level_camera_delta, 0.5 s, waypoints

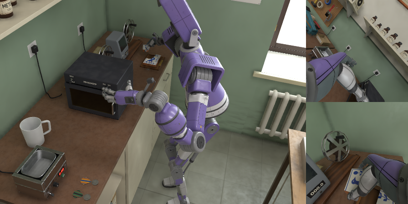R 1 1113 2013, -67 74 4, 8 1 100, 51, tips 15 2 125, 14 91 126, 6 45 62, -10 43 56. L -124 784 1059, -41 17 90, 90 -11 43, 96, tips 15 12 123, 21 -106 124, 4 -106 125, -13 -107 122. Base. Camera 1205, 3 63 77, 100 -4 0

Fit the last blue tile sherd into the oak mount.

R534531497502533501485t501520500i501480500m500500500r500500500 L500500500 B500500500
